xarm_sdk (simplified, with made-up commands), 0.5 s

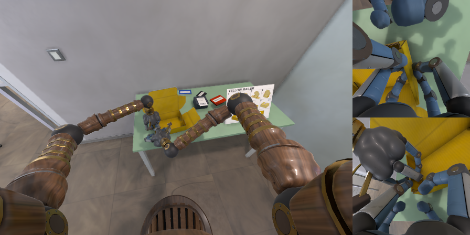R 627 118 86, 79 40 -46, -41 -21 -89, 21, tips 0 -7 182, 34 0 133, 0 34 132, -34 0 132. L 693 139 39, 0 -2 -100, -71 70 -2, 8, tips 0 14 172, 13 -6 172, 1 -14 170, -11 6 171. Base. Camera 113 -4 816, 66 -4 -75, -6 -100 0
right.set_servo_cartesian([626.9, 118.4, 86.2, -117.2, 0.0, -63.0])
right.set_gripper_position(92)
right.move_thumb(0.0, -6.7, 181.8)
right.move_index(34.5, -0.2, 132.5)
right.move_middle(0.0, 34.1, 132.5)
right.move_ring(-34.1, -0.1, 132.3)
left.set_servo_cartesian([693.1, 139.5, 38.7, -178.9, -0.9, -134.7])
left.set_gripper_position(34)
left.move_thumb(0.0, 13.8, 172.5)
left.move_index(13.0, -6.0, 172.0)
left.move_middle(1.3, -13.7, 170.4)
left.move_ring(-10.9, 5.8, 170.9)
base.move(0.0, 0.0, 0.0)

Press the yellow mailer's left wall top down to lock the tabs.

right.set_servo_cartesian([624.8, 116.2, 70.2, -118.0, -0.1, -63.0])
right.set_gripper_position(47)
right.move_thumb(0.0, 7.3, 174.6)
right.move_index(34.9, -0.2, 132.7)
right.move_middle(0.0, 34.2, 132.4)
right.move_ring(-34.2, -0.1, 132.2)
left.set_servo_cartesian([692.8, 139.9, 36.1, -178.9, -1.1, -135.0])
left.set_gripper_position(0)
left.move_thumb(0.0, -0.1, 163.3)
left.move_index(-12.0, 2.4, 153.0)
left.move_middle(2.3, 7.3, 155.4)
left.move_ring(11.4, -0.3, 154.8)
